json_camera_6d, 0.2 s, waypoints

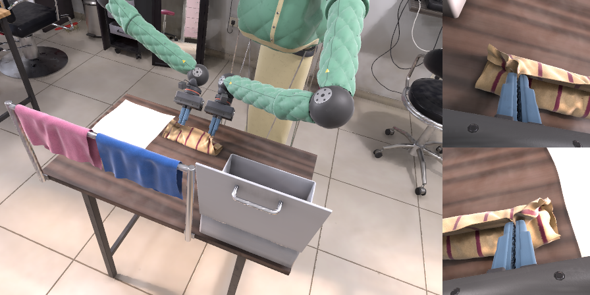R -160 -97 1287, -32 95 -7, -93 -30 19, 2. L -38 -55 1261, -33 94 -7, -93 -31 19, 2. Camera 1653, 10 -72 -69
{"right": {"position": [-0.160, -0.097, 1.287], "rotation": [-0.157, -0.120, -0.980, -0.935, -0.301, 0.187], "gripper": 0.002}, "left": {"position": [-0.038, -0.055, 1.261], "rotation": [-0.159, -0.126, -0.979, -0.930, -0.314, 0.191], "gripper": 0.002}}

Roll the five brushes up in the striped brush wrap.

{"right": {"position": [-0.160, -0.097, 1.297], "rotation": [-0.146, -0.163, -0.976, -0.932, -0.309, 0.191], "gripper": 0.004}, "left": {"position": [-0.034, -0.055, 1.270], "rotation": [-0.144, -0.166, -0.976, -0.934, -0.304, 0.189], "gripper": 0.004}}
